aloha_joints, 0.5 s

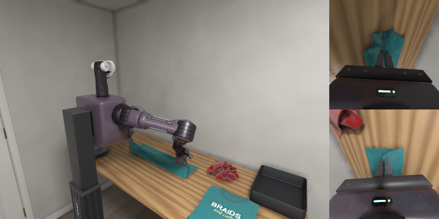R joints 71 77 -104 113 -35 -30 24, 463 -329 97, 45 -1 -89, -89 2 -45, 3. L joints 76 69 -109 113 -38 -32 29, 476 281 99, 44 -1 -90, 90 -2 44, 4. Torso joints 824. Base. Camera -476 -916 779, 75 62 -24, 64 -77 0
[1.327, 1.198, -1.898, 1.967, -0.664, -0.550, 0.511, 0.04, 1.231, 1.340, -1.819, 1.979, -0.611, -0.523, 0.414, 0.03, 0.824, 0.000, 0.000, 0.000]

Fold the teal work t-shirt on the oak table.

[1.212, 1.268, -1.980, 2.035, -0.353, -0.662, 0.328, 0.06, 1.107, 1.401, -1.903, 2.040, -0.284, -0.614, 0.237, 0.00, 0.823, 0.000, 0.000, 0.000]
